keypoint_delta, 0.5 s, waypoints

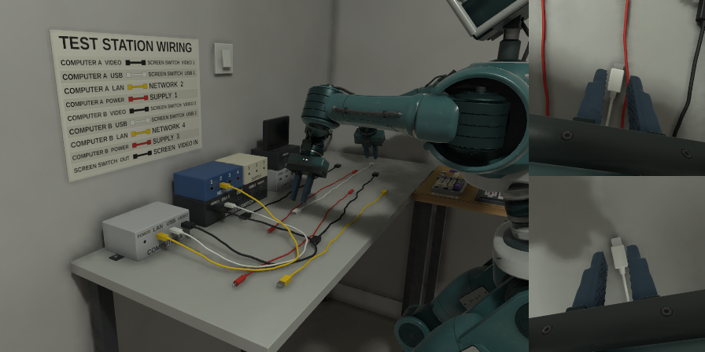R 444 376 1647, 27 87 42, 85 -1 -53, 23. L 100 376 1100, -27 86 -43, -84 0 54, 23. Base. Camera 420, 0 27 96, 100 -1 0

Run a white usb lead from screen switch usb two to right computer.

R502528501499500501499501501 L505523494499499501498499500 B500500500
